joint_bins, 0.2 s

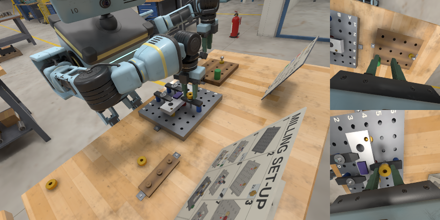R joints 127 3 -88 85 -84 93 -15, 477 58 101, 0 0 -100, 99 12 0, 32. L joints 143 74 -90 125 -71 104 -126, 378 343 168, -1 0 -100, -2 100 0, 34. Torso joints 366. Base. Camera 812 -376 508, -58 49 -65, 73 66 -15

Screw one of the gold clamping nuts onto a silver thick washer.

130 128 126 128 129 126 215 48 128 128 128 128 128 128 128 79 128 128 128 128
